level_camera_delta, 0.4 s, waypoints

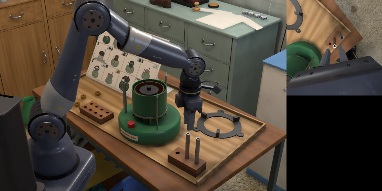R 138 758 1090, 0 100 1, 20 1 -98, 28. Base. Camera 946, -1 51 86, 100 2 0

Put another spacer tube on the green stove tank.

R500564499500500500500 B500500500
